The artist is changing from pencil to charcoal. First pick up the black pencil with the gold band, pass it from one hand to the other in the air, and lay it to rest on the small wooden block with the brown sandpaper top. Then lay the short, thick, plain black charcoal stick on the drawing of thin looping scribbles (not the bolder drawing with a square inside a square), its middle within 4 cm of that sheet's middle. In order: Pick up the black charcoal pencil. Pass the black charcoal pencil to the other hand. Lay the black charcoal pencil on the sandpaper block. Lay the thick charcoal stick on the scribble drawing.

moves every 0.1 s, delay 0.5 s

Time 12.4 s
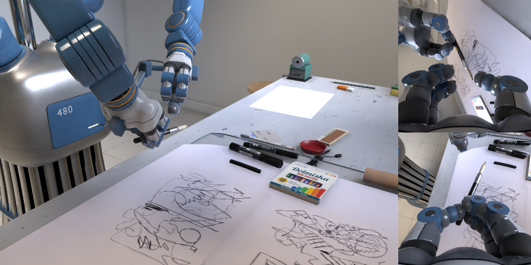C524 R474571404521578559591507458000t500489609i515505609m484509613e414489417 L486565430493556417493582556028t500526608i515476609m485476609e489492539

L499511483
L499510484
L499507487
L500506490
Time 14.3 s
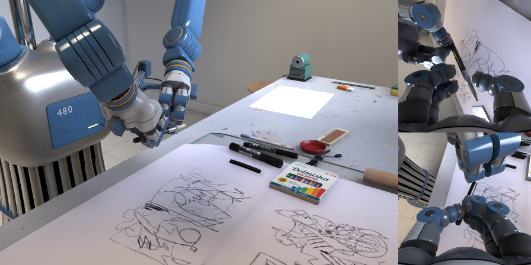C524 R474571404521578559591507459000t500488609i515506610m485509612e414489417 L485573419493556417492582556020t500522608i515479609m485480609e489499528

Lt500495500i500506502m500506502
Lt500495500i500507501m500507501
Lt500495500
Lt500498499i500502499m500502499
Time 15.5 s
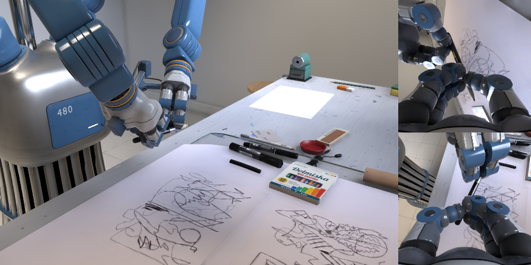C524 R474571404521578559591507458000t500489609i515506610m484509612e414489417 L485573419493556417492582556000t500511608i515493611m484490612e489499528

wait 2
Rt500502499m501498499
Rt500501500m500499500 Lm501506496
Rt500499500i500501500m500501500
Rt500498500i500502501m500502500
Rt500497499i500503501m500504498 Lt500495497
Rt500496500i500504501m500505498 Li500501500
Rt500492499i500511498m500509498
Rt500488500i500513498m500514499
Rt500484499i500519499m500517499
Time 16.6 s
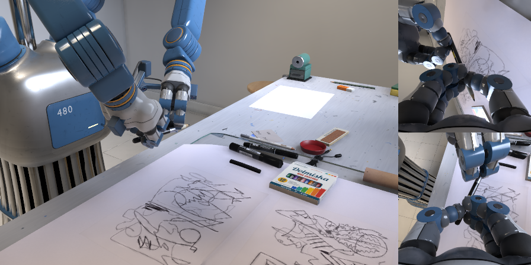C524 R474571404521578559591507458000t500488609i515506610m484509612e414489417 L485573419493556417492582556000t500511608i515495609m484490612e489499528

Rt500482500i500519500m500518500
Ri500517501m500514500 Li500502499m502507495
hold
hold
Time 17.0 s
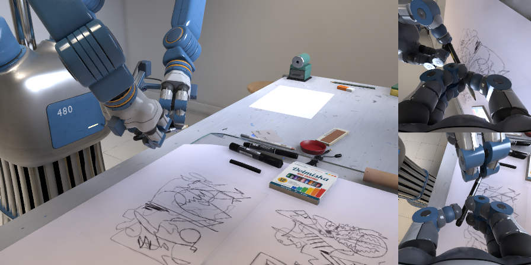C524 R474571404521578559591507459008t500483608i515512610m484515610e414489417 L485573419493556417492582556000t500510608i515495610m484490612e489499528

hold
hold
hold
R499498499
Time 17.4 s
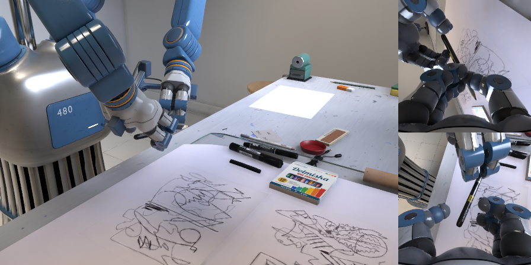C524 R474571404521578559591507459045t500464608i515532610m484533610e414489417 L485573419493556417492582556000t500510608i515496610m483490612e489499528

R499495497
R498491494 Lm503508495
R496488491
R491484488 L504499504500499500500
R482480486 L511497509500498501500
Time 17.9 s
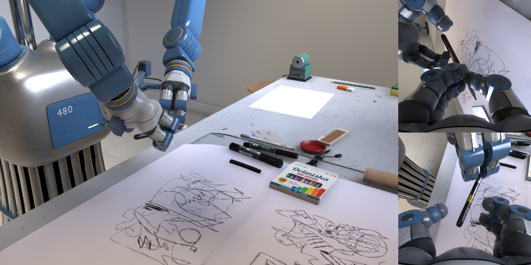C524 R474570404521578559591507459050t500463608i515535610m484535610e414489417 L485573419493556417492582556000t500510608i515496610m483490612e489499528

R469483489 L518496514502493502500
R456492496e479472499 L523497517503487503500
R448501503 L523498518504484504500
R446506508 L525499518504483505500
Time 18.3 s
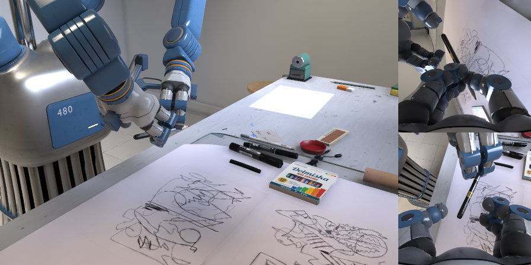C524 R473565400521578559591507458050t500463608i515535610m484535610e412487416 L486573419493556417492582556000t500510609i515496610m483491613e489499529

R448508509 L526499518504483505500
R451508508 L525499517504483505500
R457506506 L525499517503483505500
R466504504 L525499517502483506500m504507494
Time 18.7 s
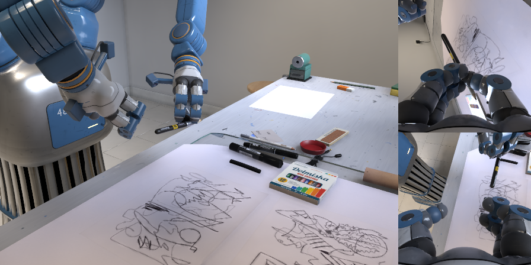C524 R458561397521578559591507458050t500463608i515535610m484535610e406479415 L494572425502558419481580557000t500510609i515496610m483491613e489495532

R478502503 L526500518502483506500
R490500501 L526500517502483506500
L525500517502483506500
L525500517502483506500
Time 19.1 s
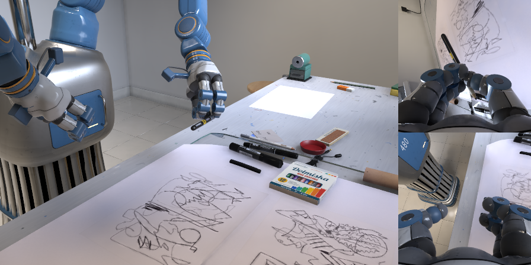C524 R436565401521578559591507458050t500463608i515535610m484535610e395469415 L505571433517564425461574554000t500510609i515496610m483491613e486487532

L526500517501483506500
L526500517500483506500
R500500501 L526500517500483506500
L525501517500483506500
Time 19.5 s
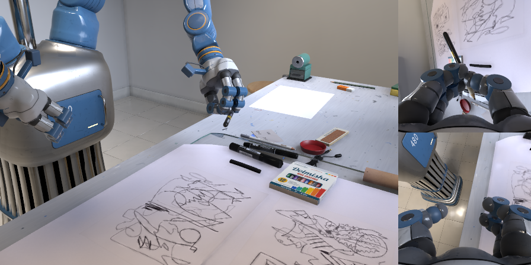C524 R428566401521578559591507458050t500463608i515535610m484535610e389466414 L516571440530568433441568543000t500510609i515496610m484491613e484482531

L525501517500483506500
L526502517499483506500
L526502516498483506500
L526502517498482506500
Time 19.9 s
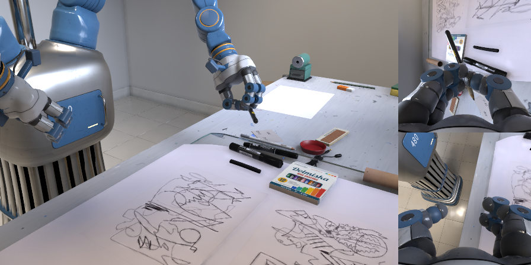C524 R428566401521578559591507458050t500463608i515535610m484535610e390466414 L528572448539572442426561526000t500510609i515496610m485491612e481478528

L525502517498482505500
L525503517498483505500
L526503517497483505500
L526503517497483505500
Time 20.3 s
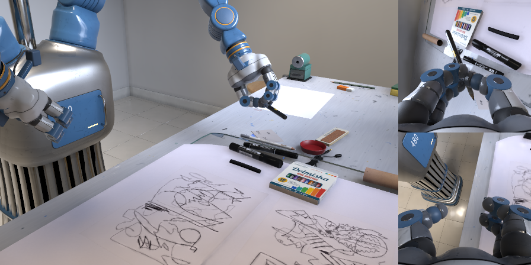C524 R428566402521578559591507459050t500463608i515535610m484535610e390466414 L539573455545575452416554505000t500510609i515496610m485491612e479476523

L526504517497483505500e495515475
L525504516496483504500e496518477
L525505516495483504500e500522481
L525506517495483504500
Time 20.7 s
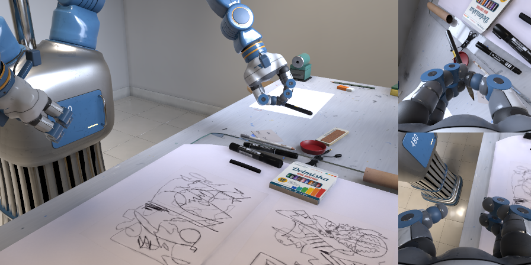C524 R428566402521578559591507458050t500463608i515535610m484535610e390466414 L552574464551578463414545477000t500510609i515496610m485491612e476479513

L525508517495483503500
L525510516495483503500
L522513514496487502500
L516517511498494501500
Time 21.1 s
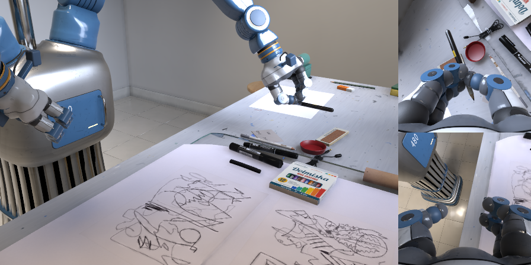C524 R428566402521578559591507458050t500463608i515535610m484535610e390466414 L564576471553580472420537453000t500510609i515496610m485491612e475487503

L510515508
hold
hold
hold
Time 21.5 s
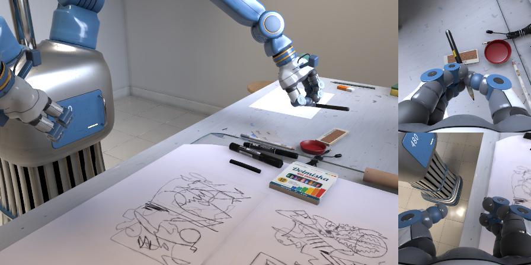C524 R428566402521578559591507458050t500463608i515535610m484535610e390466414 L573580477555581478431529434000t500510609i515496610m485491612e477496500

hold
hold
L505508499501499500500
L510517497502498501500
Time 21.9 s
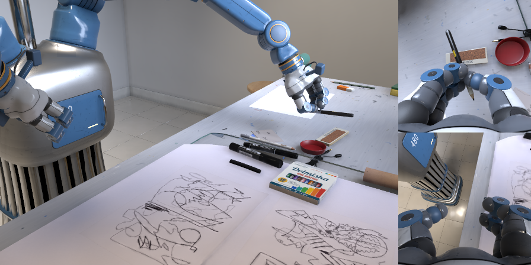C524 R428566402521578559591507458050t500463608i515535610m484535610e390466414 L577585479555581479432528432000t500510609i515496610m485491612e480504502

L511521497502499502500
L510519497501499502500
L507516498
L503513498
L502510499
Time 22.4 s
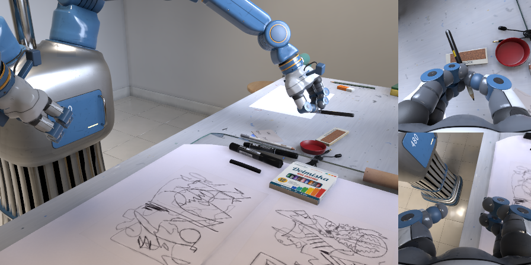C524 R428566402521578559591507459050t500463608i515535610m484535610e390466414 L578586479555581480433529432000t500510609i515496610m485491612e480506501

L501508499
L500506500
L500504500
hold
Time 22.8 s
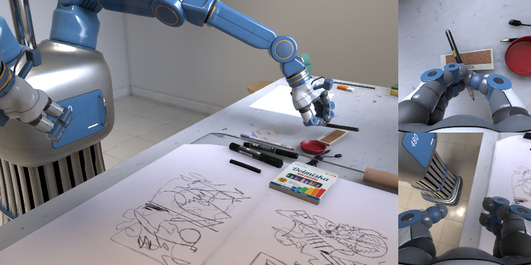C524 R428566402521578559591507458050t500463608i515535610m484535610e390466414 L582595478553583483433528431000t500510609i515496610m485491612e483525506

hold
hold
Lt500494496m501507496
hold
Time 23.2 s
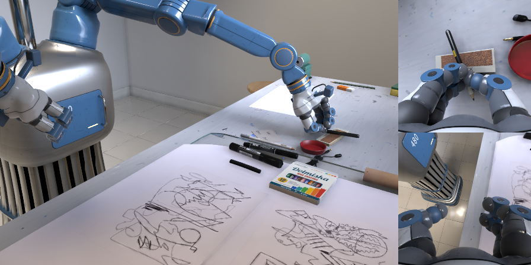C524 R428566402521578559591507458050t500463608i515535610m484535610e390466414 L583598477553583483433528431000t500510609i515496610m485491612e483528507

hold
L500498501
hold
hold
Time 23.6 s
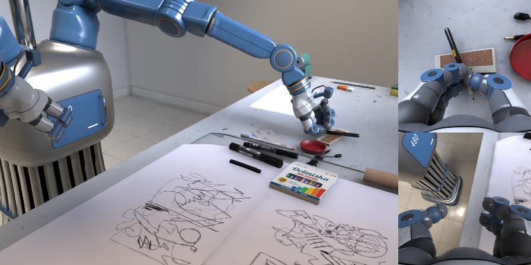C524 R428566402521578559591507458050t500463608i515535610m484535610e390466414 L583599477553583483433528431000t500510609i515496610m485491612e483529508

hold
Lt500497498m502504498
Lt500501500i500501500m501500500
Li500499500m500499500
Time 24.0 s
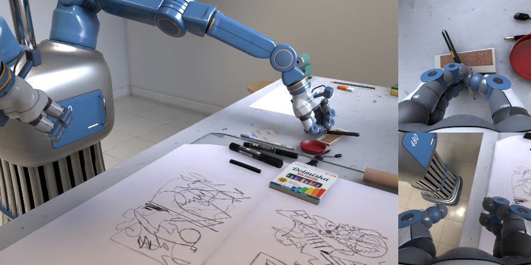C524 R428566402521578559591507459050t500463608i515535610m484535610e390466414 L583599477553583483433528431000t500510609i515496610m484491613e483529508

Lt500502500i500498501m500498500
Lt500503500i500497501m500496499
Lt500503500m500495498
Lt500508499i500489499m500491498
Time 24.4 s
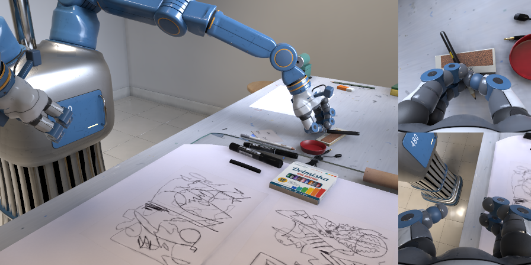C524 R428566402521578559591507459050t500463608i515535610m484535610e390466414 L583598477553583482433528431000t500510609i515496610m484491613e483529508

Lt500511499i500485501m501488498
Lt500509499i500485501m501492499
Li500491499
hold
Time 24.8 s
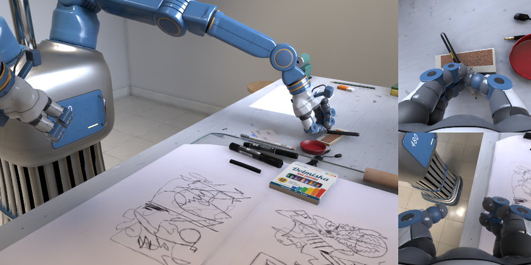C524 R428566402521578559591507459050t500463608i515535610m484535610e390466414 L583598477553583482433528431000t500512609i515494610m484490613e483529508

Li500498499
L500499500
L500498500
L499497500
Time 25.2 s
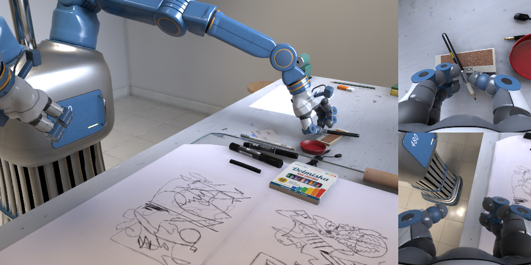C524 R428566402521578559591507459050t500463608i515535610m484535610e390466414 L583598477553583482433528431017t500521608i515483611m485480610e483529508

L499495500
L500492500
L500489500
L498484499
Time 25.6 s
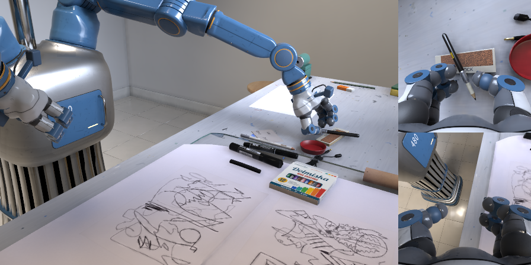C524 R428566402521578559591507459050t500463608i515535610m484535610e390466414 L583598477553583483433528431022t500523608i515479609m485479610e483529508

L494476496
L486471490501501500500
L475470483501503500500
L467474477502505500500e476456473
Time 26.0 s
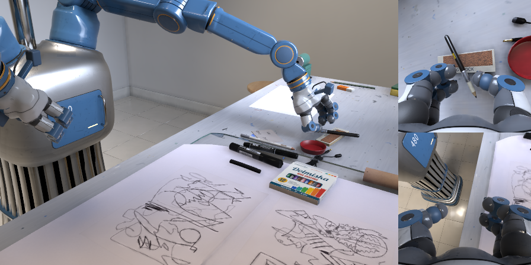C524 R428566402521578559591507459050t500463608i515535610m484535610e390466414 L583596477553583483433528431022t500523608i515479609m485479610e483526507

L462480473502505500500e472463473
L460485472502505500500
L459489472502505500500
L459492472502505499500
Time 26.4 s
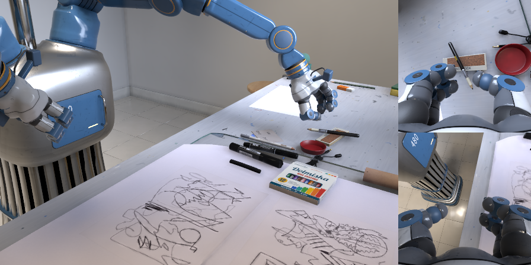C524 R428566402521578559591507459050t500463608i515535610m484535610e390466414 L579586474553583482432529432022t500523608i515479609m485479610e481514501

L459494471502505499500
L459497471502505500500
L458500470502505500500
L459502471502505499500
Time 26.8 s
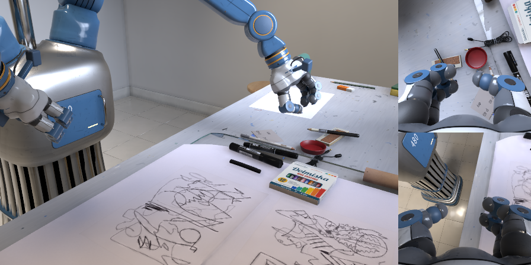C524 R428566402521578559591507459050t500463608i515535610m484535610e390466414 L562577462552583480427531439022t500523608i515479609m485479610e469497490

L459505471502505499500
L461509473501505500500
L465513475501504500500
L473516481501503499500
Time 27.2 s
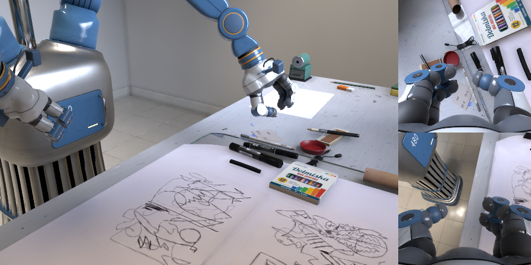C524 R428566402521578559591507459050t500463608i515535610m484535610e390466414 L542576448551583478423533446022t500523608i515479609m485479610e454486481

L482519487501502500500
L490515494
L496507498
hold
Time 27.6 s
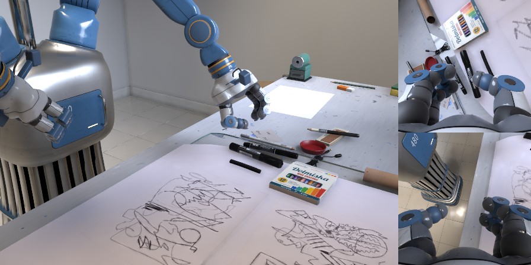C524 R428566402521578559591507459050t500463608i515535610m484535610e390466414 L527579437551583476420535452022t500523608i515479609m485479610e445485476

hold
L505508498500501500500
L509518496500502500500
L510521496500503500500
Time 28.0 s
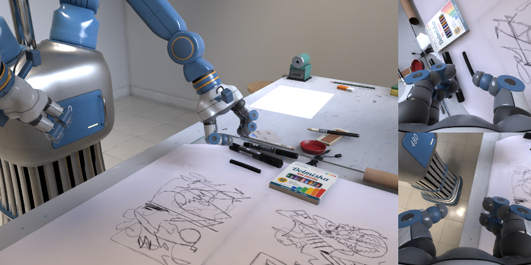C524 R428566402521578559591507458050t500463608i515535610m484535610e390466414 L520586432550583476419536454022t500523608i515479609m485479610e440489472

L509519495499503500500
L507515497
L504512498
L502510499
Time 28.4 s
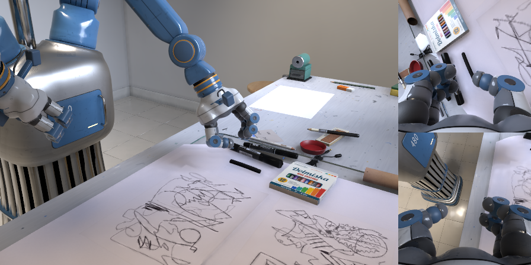C524 R428566402521578559591507458050t500463608i515535610m484535610e390466414 L521588432550583476418536455022t500523608i515479609m485479610e441491472

L501508499
L501506500
L500504500
L500502500
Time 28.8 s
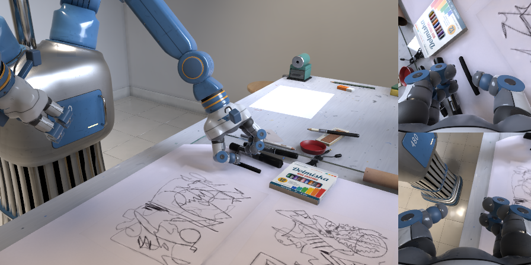C524 R428566402521578559591507458050t500463608i515535610m484535610e390466414 L525596430549583474417536457022t500523608i515479609m485479610e447498473

hold
hold
L500500501t500496500i500505500m500506499
hold
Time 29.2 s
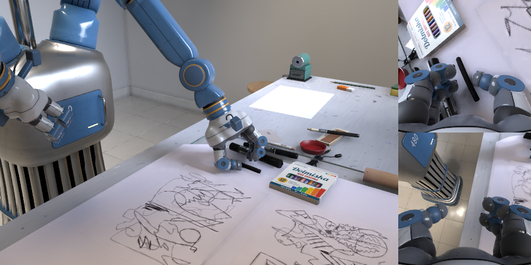C524 R428566402521578559591507458050t500463608i515535610m484535610e390466414 L525599430549583474417536457022t500523608i515479609m485479610e449502472

Lt500496501i500505500
Lt500496501i500505500m500505500
L499500500t500495500i500505500m500505501
Lt500495500i500506502m500506502
L500500500t500494500i500507502m500507502
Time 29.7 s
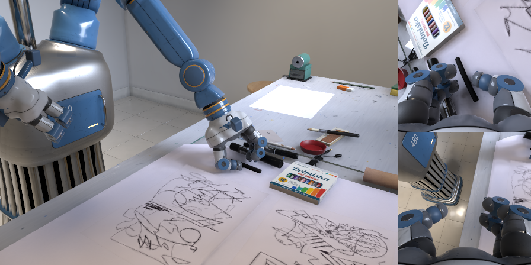C524 R428566402521578559591507459050t500463608i515535610m484535610e390466414 L525600430549583474417535457017t500520607i515481610m485482610e449502473

L500500500t500495500i500507501m500507501
Lt500495500i500506499m500506499
Lt500499499i500502500m500502500
Lt500497498i500502499m499503498
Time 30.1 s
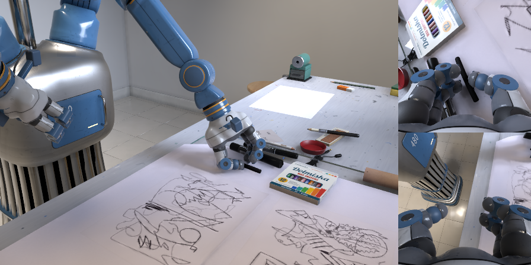C524 R428566402521578559591507459050t500463608i515535610m484535610e390466414 L525600430549583474417536457008t500516608i515486610m485486610e449502473

Lt500496496i500503498m499504497
L499499500
L499496500t500495497i500503498m500505497
L500492500t500497498i500501499
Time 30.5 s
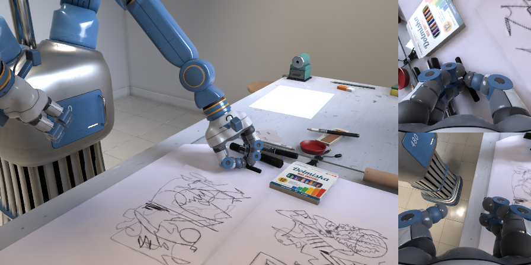C524 R428566402521578559591507458050t500463608i515535610m484535610e390466414 L525600430549583474417536457000t500511609i515492611m485491612e449502472

L500489500t500499499m502505497
L500487500t500499500i500499501e493495497
L500485500m502504497e492492498
L499482500t500499500
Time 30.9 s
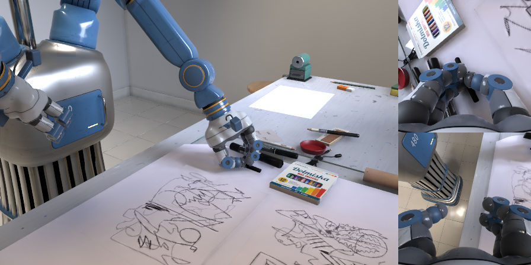C524 R428566402521578559591507459050t500463608i515535610m484535610e390466414 L525599430549583474417536457000t500510607i515495610m484491613e449502472

L500481501m502504497
L500489500
L500496500
hold
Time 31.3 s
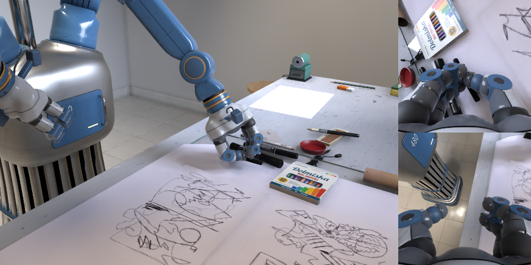C524 R428566402521578559591507459050t500463608i515535610m484535610e390466414 L525594429549583474417536457000t500510608i515494610m484491613e446499472

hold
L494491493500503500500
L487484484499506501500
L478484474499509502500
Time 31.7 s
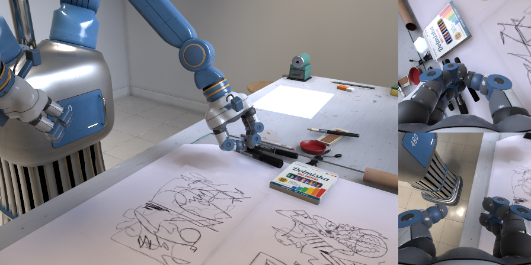C524 R428566402521578559591507458050t500463608i515535610m484535610e390466414 L525589430549583474417536457000t500511608i515494611m485491613e445495472

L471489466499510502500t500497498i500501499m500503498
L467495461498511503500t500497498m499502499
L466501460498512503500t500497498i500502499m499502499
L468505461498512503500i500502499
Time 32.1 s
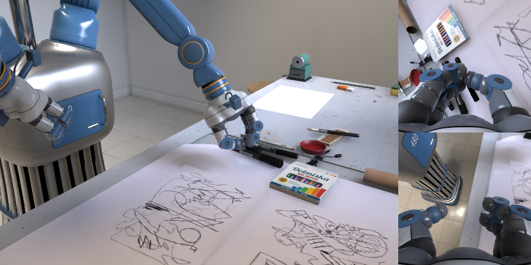C524 R428566402521578559591507459050t500463608i515535610m484535610e390466414 L523585426547583471415535461000t500510608i515494611m485492612e444493472

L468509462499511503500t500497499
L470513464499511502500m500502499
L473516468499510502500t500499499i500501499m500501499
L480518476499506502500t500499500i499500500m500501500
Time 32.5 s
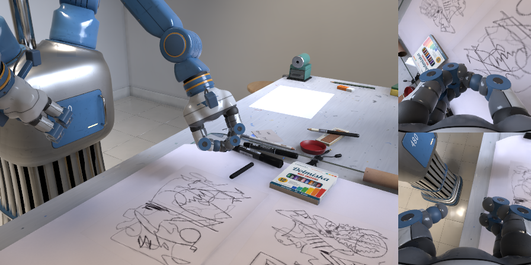C524 R428566402521578559591507458050t500463608i515535610m484535610e390466414 L509583410539584462408531475000t500508607i515494610m485494610e439493470

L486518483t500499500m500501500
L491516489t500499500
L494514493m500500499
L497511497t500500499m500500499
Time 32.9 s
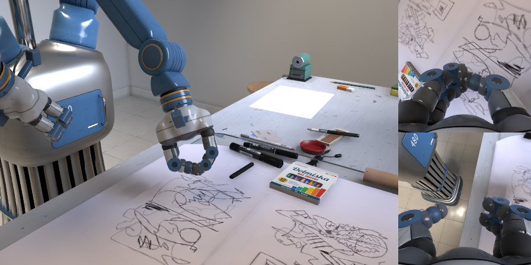C524 R428566402521578559591507458050t500463608i515535610m484535610e390466414 L497587396530585456405528488000t500507607i516495610m485494610e437499468

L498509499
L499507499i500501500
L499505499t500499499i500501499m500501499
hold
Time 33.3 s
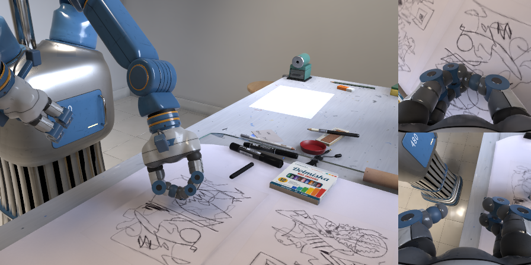C524 R428566402521578559591507458050t500463608i515535610m484535610e390466414 L492595389527585455404526491000t500508608i515494611m485494611e435509466

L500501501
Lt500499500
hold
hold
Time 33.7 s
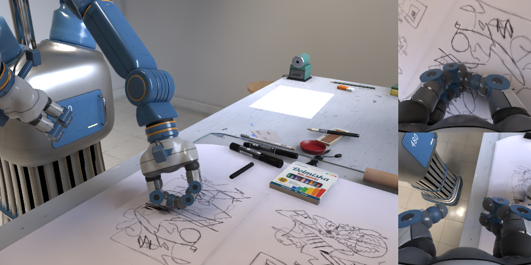C524 R428566402521578559591507458050t500463608i515535610m484535610e390466414 L491599388527585455404526491000t500508607i515494611m485494610e435513465

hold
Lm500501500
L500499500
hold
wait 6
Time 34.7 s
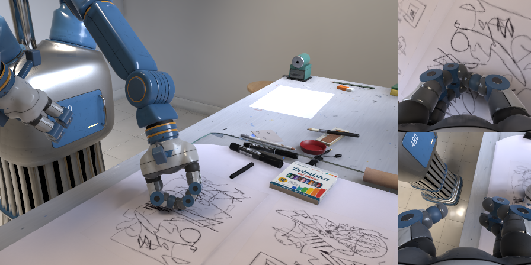C524 R428566402521578559591507459050t500463608i515535610m484535610e390466414 L491599388527585454404526491000t500508608i515494610m484494611e435514465

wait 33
L502489504500503499500
L506479508500506499500t500503500i500496500m500497500e506477503
L511475513500511499500t500510501i500489500m500489501
L514479518501516499500t500516502i500486500m500489498
L517481522500518498500t500512500i500486501m500486499
L518485524500518498500i500491499m500491499
L519487525500518499500t500503499i500495499
L519490526500518499500
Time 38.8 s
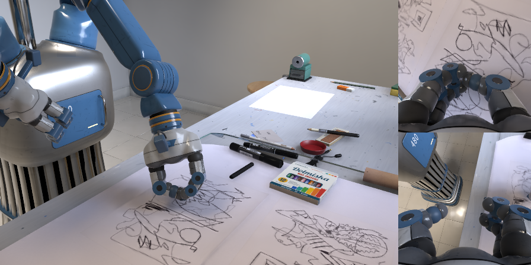C524 R428566402521578559591507459050t500463608i515535610m484535610e390466414 L493594390525585453404527498000t500509608i515493610m484493611e437508466

L520492526500518498500i500499500
L520493526500518498500
L520494526500518499500
L520496527500517499500
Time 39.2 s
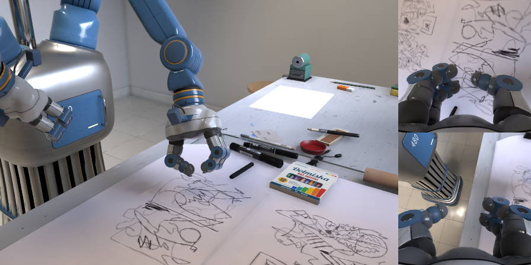C524 R428566402521578559591507459050t500463608i515535610m484535610e390466414 L500586400514584448407530523019t500522608i515480610m484481609e450496475

L521497527499517499500
L520499526499518499500
L520501526499518499500
L519504526499517499500
